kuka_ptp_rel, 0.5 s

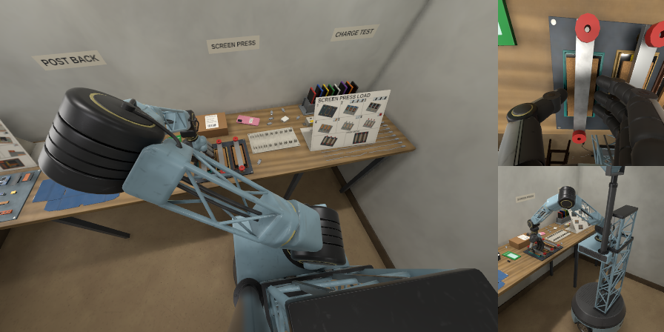R joints -75 49 -50 110 49 47 84, 554 377 49, 0 -3 -100, 8 -100 3, 48, tips 0 -37 176, 30 35 178, 0 35 178, -30 35 178. Torso joints 489. Base. Camera 9 195 805, 52 -7 -85, -14 -99 0

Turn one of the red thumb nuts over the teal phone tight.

PTP_REL {A1 0.48, A2 0.36, A3 0.58, A4 0.11, A5 0.42, A6 -0.56, A7 -0.44}
GRIP(48.8)
